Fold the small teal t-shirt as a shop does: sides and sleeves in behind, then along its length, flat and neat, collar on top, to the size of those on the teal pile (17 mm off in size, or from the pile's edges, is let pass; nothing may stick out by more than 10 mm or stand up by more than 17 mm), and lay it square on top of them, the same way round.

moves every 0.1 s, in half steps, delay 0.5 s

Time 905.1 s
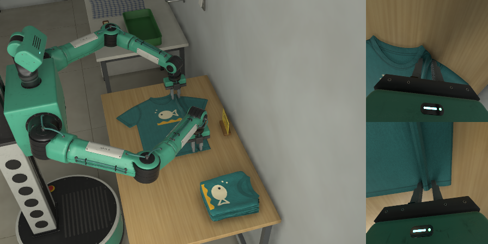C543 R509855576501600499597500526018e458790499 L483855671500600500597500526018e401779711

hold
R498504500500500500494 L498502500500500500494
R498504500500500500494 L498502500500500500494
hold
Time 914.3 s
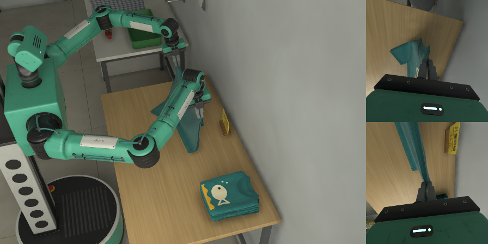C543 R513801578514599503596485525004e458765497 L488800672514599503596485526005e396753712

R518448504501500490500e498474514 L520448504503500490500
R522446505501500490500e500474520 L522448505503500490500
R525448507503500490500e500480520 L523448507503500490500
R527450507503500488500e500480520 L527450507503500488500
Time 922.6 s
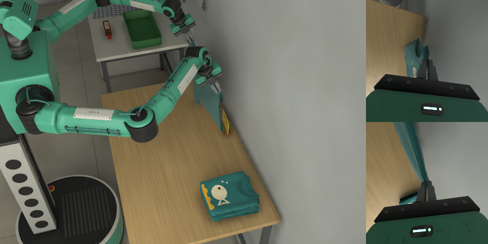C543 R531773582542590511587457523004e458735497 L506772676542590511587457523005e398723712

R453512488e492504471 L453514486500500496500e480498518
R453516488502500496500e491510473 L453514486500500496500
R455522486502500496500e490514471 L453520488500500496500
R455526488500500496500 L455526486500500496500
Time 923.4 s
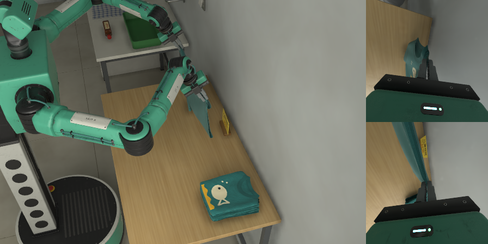C543 R516780578546588513585452522004e455738485 L491779672546588512585452523005e389724720

R451538486502500496500 L449538486501500494500
R449540486502500496500 L449540486501500494500
R449542486501500494500 L451540486503500494500e489516509
R449544488501500494500 L449544486502500496500
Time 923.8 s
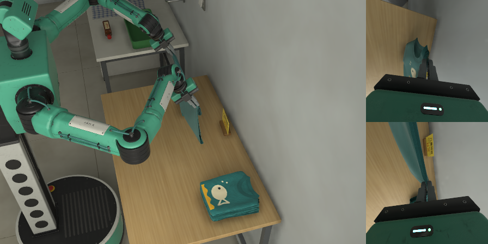C543 R506787576550586513583449522004e452742479 L481786670549586513583449522005e384727724

R453542488500500496500 L451542486500500496500
R471526492 L469526492
R488508497
L498498500
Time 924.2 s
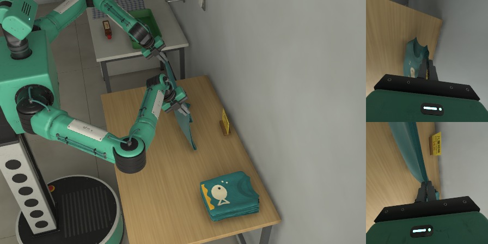C543 R496796573553584514581445522004e449746474 L471795667553584514581445522005e380731727

hold
hold
R496498498500500498500
hold
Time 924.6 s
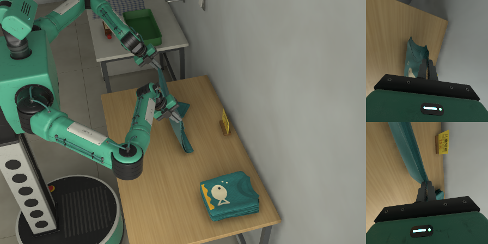C543 R490802572554583515580444521004e448750471 L465801665554583514580444521005e378734729

R498498500
hold
hold
hold
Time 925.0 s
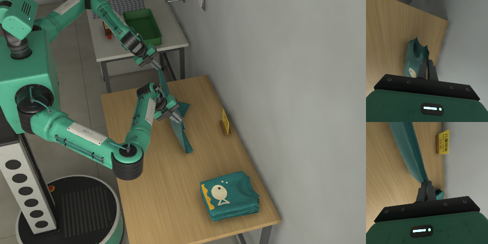C543 R490802572554583515580444521004e448750471 L465801665554583514580444522005e378734729

L498498500
hold
hold
hold
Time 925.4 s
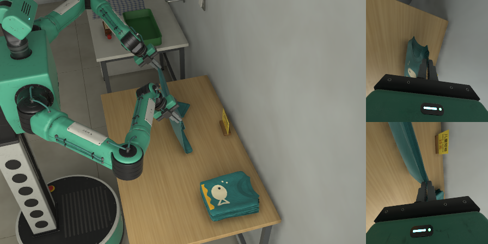C543 R490802572555582515580443521004e448750471 L465801665554583514580444522005e378734729

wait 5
R479518493500502498500 L478518495502500496500
R459538487500502496500e492516487 L459536491503500494500
R448548483503500494500 L447546487501500494500
R447544485503500494500 L447546487501500494500
R449546486501500494500 L447548487503500494500
R453548486501500494500 L451548488503500494500
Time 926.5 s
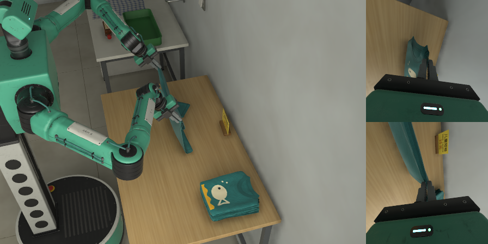C543 R490802572555582515579443521004e447750471 L465801665555583515580444521005e377735729

R453548486501500494500 L453548488501500494500e494528503
R453548486501500494500 L451548488501500494500
R455544486503500494500 L453544486
R455544486502500496500 L455544488502500496500
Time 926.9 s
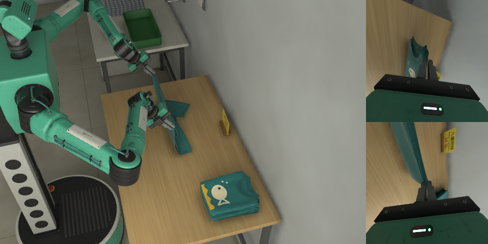C543 R479812569558580516577440520004e444756467 L454811663558580516577440521005e374742731

R455544488500500496500 L455542488503500494500
R457542489501500494500e492526501 L457542489503500494500
R459540489501500494500 L459542489500500496500
R461540489500500496500 L461540489500500496500
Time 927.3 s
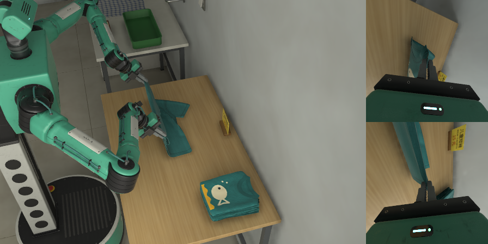C543 R470822566561577516575437520004e441763465 L445821661561577516575436520005e373749731

R461540491500500496500 L461538489501500494500
R463538489501500494500 L461538489
R465534490 L465534492502500496500e499528496
R467532492502500496500 L467532492502500496500e501526494
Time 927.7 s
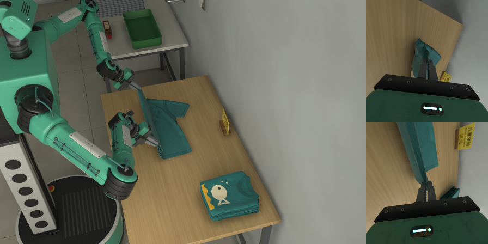C543 R461831563564575517572434519004e439769464 L436830658564575517572434519005e372757731

R469528492502500496500 L467528492500500496500e499524494
R469526490500500496500 L469526492500500496500
R471522492 L469522492
R471520492 L471520492
